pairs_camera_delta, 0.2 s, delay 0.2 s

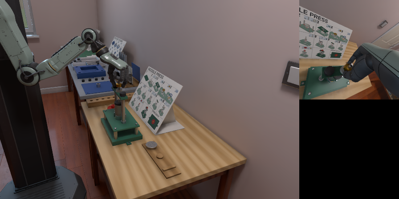R -154 -79 1068, -3 92 40, 98 9 -15, 16, tips 20 31 149, 20 78 150, 8 54 85, -14 50 75. Base. Camera 1397, 3 -91 -40

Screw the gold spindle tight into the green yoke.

position x=+0 y=+0 z=+1 rotation rx=+0.0 ry=+0.0 rz=+0.1 grip=-5 thumb thumb_x=-18 thumb_y=+5 thumb_z=+0 index index_x=+18 index_y=-5 index_z=+0 middle middle_x=+0 middle_y=+0 middle_z=-1 ring ring_x=+0 ring_y=+0 ring_z=+0
